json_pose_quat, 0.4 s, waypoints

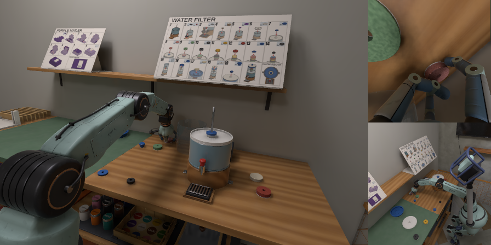R 765 79 8, 42 10 -90, 88 20 43, 59, tips 0 28 102, 37 21 146, -37 21 146. Base. Camera -274 -387 484, 90 32 -29, 34 -94 5
{"arm": {"position": [0.765, 0.079, 0.008], "rotation": [0.135, 0.607, 0.764, 0.173], "gripper": 0.059, "thumb": [0.000, 0.028, 0.102], "index": [0.037, 0.021, 0.146], "middle": [-0.037, 0.021, 0.146]}, "base": [0.000, 0.000, 0.000]}

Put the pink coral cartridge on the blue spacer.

{"arm": {"gripper": 0.040, "index": [0.031, 0.017, 0.147], "middle": [-0.030, 0.017, 0.147]}}
